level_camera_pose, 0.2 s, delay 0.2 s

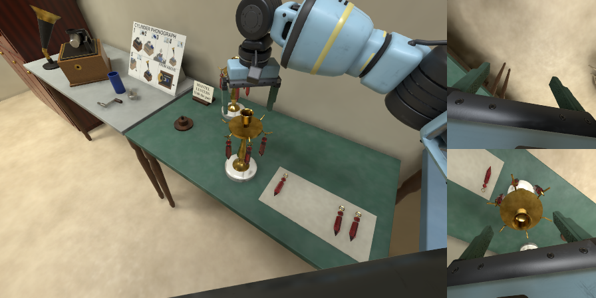R 65 304 422, -1 100 0, -99 -1 -12, 110. L -460 257 158, 0 100 0, -99 0 -15, 110. Base. Camera 586, 0 75 67, 100 0 0
R516576356499600500401499488110 L385564290500600500401500485110 B500500500

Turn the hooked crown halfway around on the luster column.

R516579356499600500401499487110
